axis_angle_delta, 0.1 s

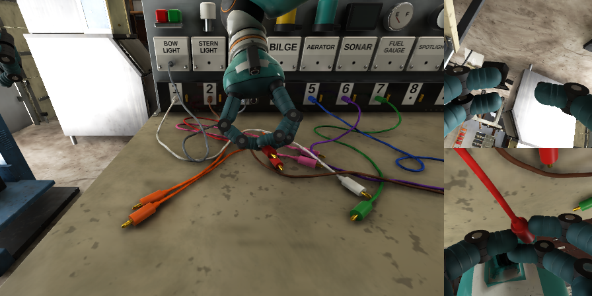R 441 -60 54, -66 -11 -75, -1 -99 15, 0, tips 0 -9 129, 12 16 131, -12 -2 129. L 505 338 132, 67 -1 -74, -26 93 -24, 26, tips 0 22 129, 12 -21 130, -12 -21 130. Base. Head 0 29. Camera 192 0 193, 88 0 -48, 0 -100 0

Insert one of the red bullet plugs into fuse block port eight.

right position: 0.0 0.0 0.0; thumb: 0.0 0.7 -0.4; index: 0.0 -1.0 -0.5; middle: 0.0 -0.2 -0.1
left position: 0.0 0.0 0.0; rotation: -0.83 -0.56 -0.06 0.1; gripper: 2.5; thumb: 0.0 0.0 0.0; index: 0.0 0.0 0.0; middle: 0.0 0.0 0.0
base: 0.0 0.0 0.0
